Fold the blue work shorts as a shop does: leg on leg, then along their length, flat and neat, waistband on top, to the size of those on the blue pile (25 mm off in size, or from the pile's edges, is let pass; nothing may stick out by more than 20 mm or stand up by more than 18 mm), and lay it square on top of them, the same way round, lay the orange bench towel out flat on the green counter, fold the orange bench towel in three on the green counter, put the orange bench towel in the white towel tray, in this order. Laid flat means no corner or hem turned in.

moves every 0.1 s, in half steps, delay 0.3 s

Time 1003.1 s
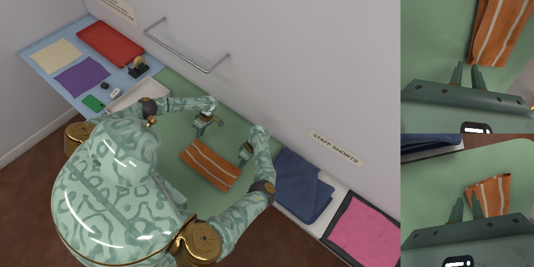C559 R548771366481595477437470429020e552701308 L497772407480595478437470428020e437703404

R499488499504500498500 L500490500504500496500
R499496499501500499500
R500500500 L499498499
hold
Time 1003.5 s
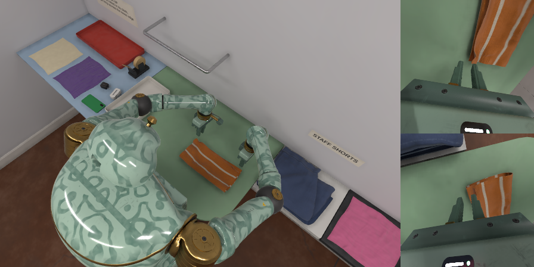C559 R548767367486598484435479427020e556700304 L497767408486598485436479426020e433702406

hold
R497498494501500499480 L497500494500500500480
R492500490 L492500490501500499500
R488500486503500497500 L488500486506500497500
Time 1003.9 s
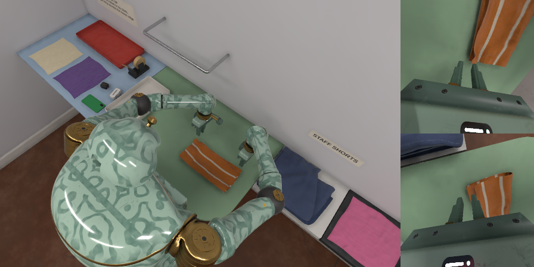C559 R548767367487598484435479427020e556700304 L497767408486598485435479426020e433702407

R484500482507500495500 L485500484507500495500
R482502478507500495500 L482500478505500494500
R480502477507500495500 L482502475505500494500
R480504477507500493500 L480504477508500494500
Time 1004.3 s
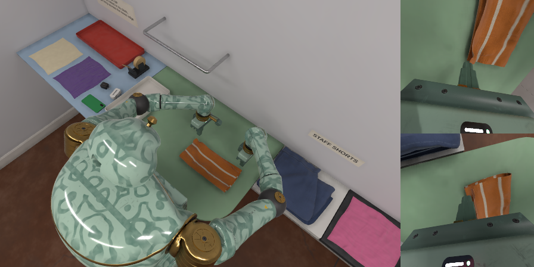C559 R546767365489598486435482426000e558700300 L495767406488598487435482426000e429703408

R480506477507500493500 L480506477508500494500
R480508477508500494500 L480508474508500494500
R480512477508500494500 L480512474507500493500
R482518478505500494500 L480516477507500493500
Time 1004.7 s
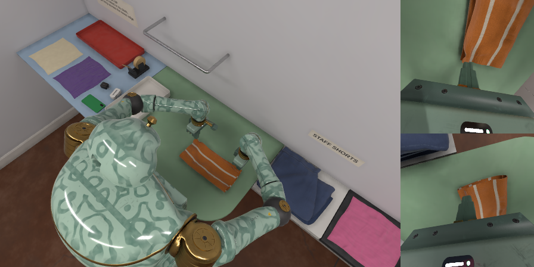C559 R542768360493599492434490425000e560702293 L491768401493599492434490425000e422704409

R485520484505500494500 L484520482507500495500
R492524490505500494500 L492526490506500497500
R500528497 L497530497503500497500
R503530503 L503530503
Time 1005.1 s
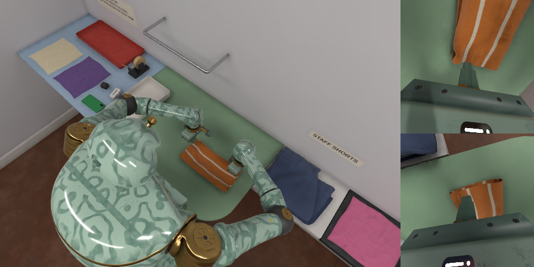C559 R539771356498600497434497425000e561705288 L487771396498600498434497425000e416707409

R506528508 L505528507
R510520512 L510520512
R512512516 L515512516
R515506519503500500500 L515506519
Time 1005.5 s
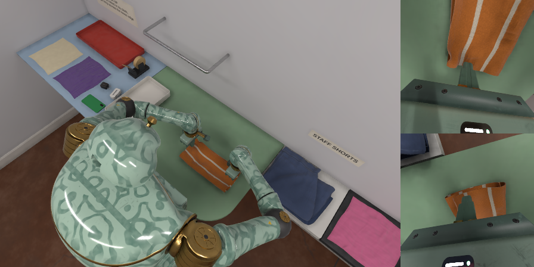C559 R539777356500600499434500425000e559708288 L487778395500600500434500425000e416711407

R519502520 L515502522
R516500518 L514500518
R509498514 L509500514
R505498507 L505500507
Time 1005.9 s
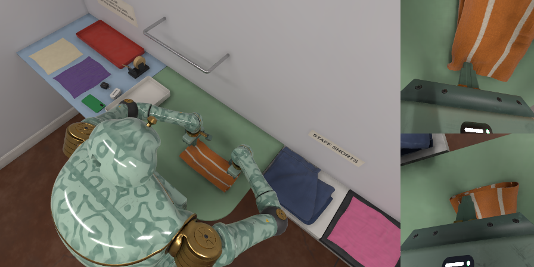C559 R542780359500600500434500425000e558708291 L490780399500600500434500425000e419711406

hold
hold
hold
R500502500
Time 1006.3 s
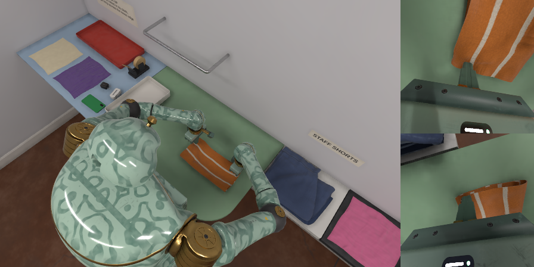C559 R544780362500600500434500425000e557708292 L492781402500600500434500425000e420711406

R500504500 L500502500
R499504499 L500504500
R499504499 L499504499
R499504499 L499504499
R499504499 L500504500
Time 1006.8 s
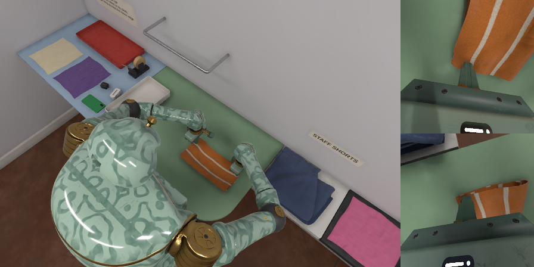C559 R544781362500600500434500425000e557708292 L492781402500600500434500425000e421711405

hold
hold
L500504500
R499506499
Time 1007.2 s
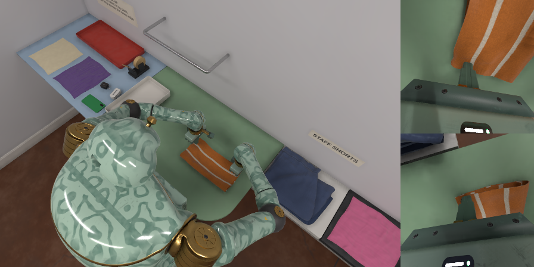C559 R544781362500600500434501425000e557709292 L492782402500600500434500425000e421711405

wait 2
R499492499 L499490499
R499478499 L499476499500498500500
R500466500499496501500 L500464500500496500500
R501460499499492501500 L500460500500494500500
R501466499500484500500 L500466500500484500500
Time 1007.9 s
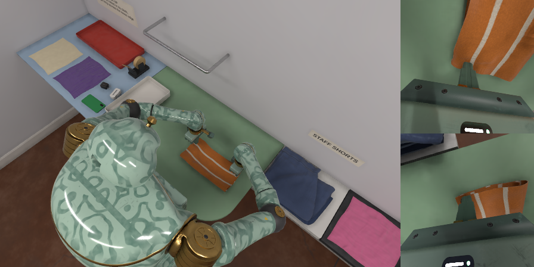C559 R544779362500600500434500425000e558708292 L492779402500600500434500425000e420710406

R499474499500476500500 L499474499499476499500
R499478499501472501500 L499478499499472499500
R500480497503472500500 L499478499497472500500
R498482496501472499500 L499480499499472501500
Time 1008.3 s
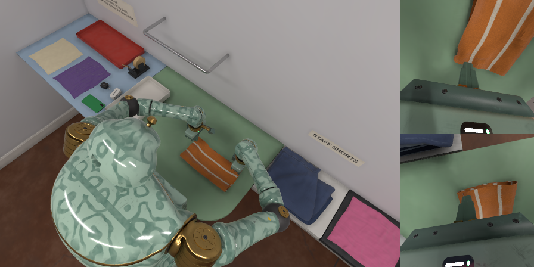C559 R544772362500600500443500418000e560704292 L492772402500600500443500418000e419707408

R498482496500472500500 L497482497500470500500
R497484497501470501500 L497484497499470499500
R497484497503470500500 L497484497497472500500
R497484494503472500500 L497484494497472500500
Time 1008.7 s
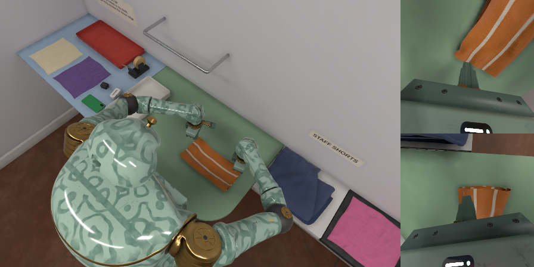C559 R544768361500600501462501407000e561703291 L492768401500600499463499407000e419705410

R497486494501472501500 L497484494500472500500
R497486494500472500500 L496486496500472500500
R495486493500472500500 L494488497497472500500
R495488493501472501500 L494488495497472500500
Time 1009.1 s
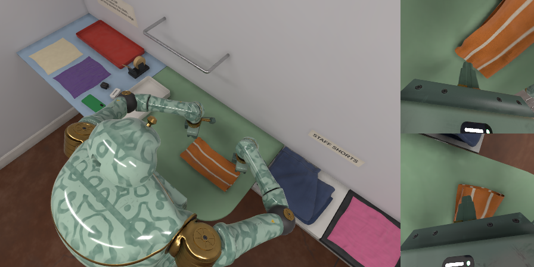C559 R543765360499600502484502401000e562702289 L491765401501600498484498401000e418703411

R495490493503472500500 L495488493499472499500
R494492492503472500500 L494490495499472499500
R492492490500472500500 L494490495499472501500
R492492490500472500500 L493492493499472501500
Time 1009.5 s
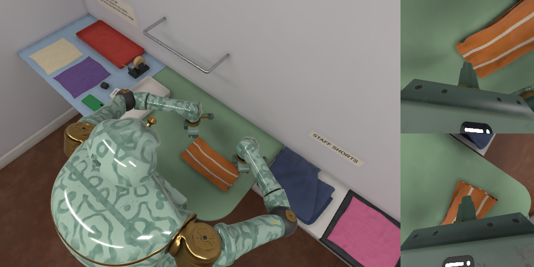C559 R542762359499600503505503400000e563701288 L490762400502600497506497400000e417701412

R495492490503472500500 L493492493499472499500
R494492489501470501500 L493492493499472499500
R492494490501472501500 L494492492497472500500
R492494490503472500500 L493494493497472500500
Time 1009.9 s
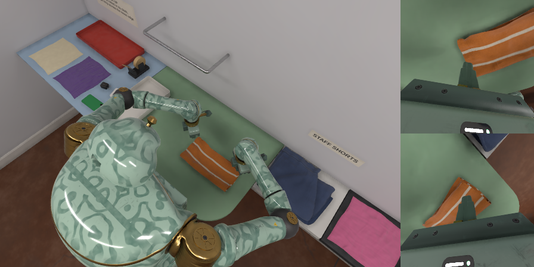C559 R541761357498600504527504404000e564701286 L489761399503600496527496404000e415700413

R492496490503472500500 L491496492500470500500
R492496488500472500500 L491496489500470500500
R492496488500472500500 L492496490497472500500
R492496488501472501500 L491496492497472500500
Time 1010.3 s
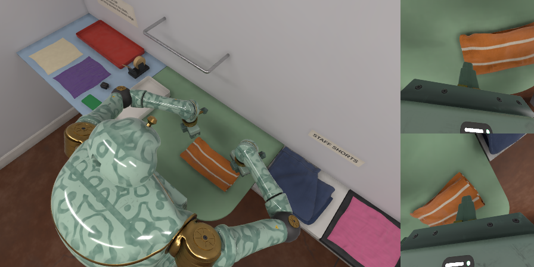C559 R539760355497600505547505412000e564701284 L487759397503600496548495412000e413699414

R491498486501472501500 L490498491499472499500
R490498488503474500500 L490498491500476500500
R491498489501478499500 L491498492499480501500
R494498492500484500500 L495498493499484499500
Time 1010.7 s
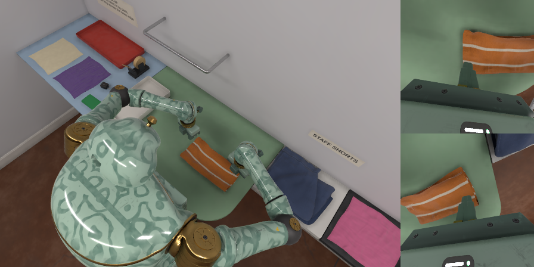C559 R538759353496600504563506423000e565701282 L485759396504600495564494423000e412698414

R497500494500488500500 L497500494499488499500
hold
hold
hold
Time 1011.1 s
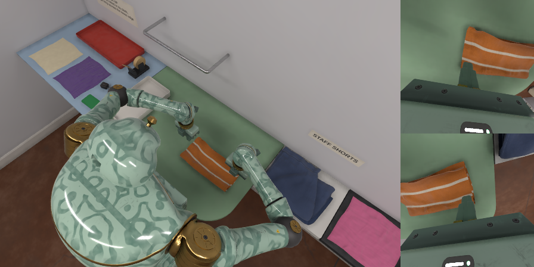C559 R536759351496600504575506434000e565701280 L484759394506600495575493434000e410698415

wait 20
R500504500
R500512500
R502520504
R502526507
R502532510
